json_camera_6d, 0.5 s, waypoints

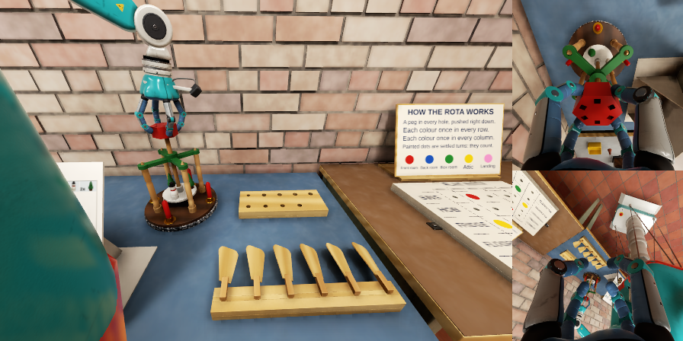R 368 -10 -175, -20 63 75, -96 2 -28, 40, tips 0 -26 123, 27 0 123, 0 27 123, -27 0 123. L -250 -115 462, -15 87 47, 70 43 -57, 53, tips 0 33 123, 34 0 123, 0 -33 123, -32 0 123. Base. Head 46 28. Camera 1165, 0 -88 -47
{"right": {"position": [0.368, -0.010, -0.175], "rotation": [0.196, 0.773, -0.603, -0.959, 0.024, -0.281], "gripper": 0.040, "thumb": [0.000, -0.026, 0.123], "index": [0.027, 0.000, 0.123], "middle": [0.000, 0.027, 0.123], "ring": [-0.027, 0.000, 0.123]}, "left": {"position": [-0.250, -0.115, 0.462], "rotation": [0.698, -0.241, 0.675, 0.700, 0.428, -0.572], "gripper": 0.053, "thumb": [0.000, 0.033, 0.123], "index": [0.034, 0.000, 0.123], "middle": [0.000, -0.033, 0.123], "ring": [-0.032, 0.000, 0.123]}, "base": [0.000, 0.000, 0.000], "head": [0.802, 0.487]}

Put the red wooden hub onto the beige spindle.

{"right": {"position": [0.368, -0.010, -0.176], "rotation": [0.196, 0.773, -0.603, -0.959, 0.023, -0.281], "gripper": 0.039, "thumb": [0.000, -0.026, 0.123], "index": [0.027, 0.000, 0.123], "middle": [0.000, 0.027, 0.123], "ring": [-0.027, 0.000, 0.123]}, "left": {"position": [-0.249, -0.103, 0.468], "rotation": [0.698, -0.241, 0.675, 0.700, 0.428, -0.571], "gripper": 0.038, "thumb": [0.000, 0.016, 0.117], "index": [0.009, 0.000, 0.113], "middle": [0.002, -0.008, 0.114], "ring": [-0.009, 0.000, 0.113]}, "base": [0.000, 0.000, -0.001], "head": [0.801, 0.487]}
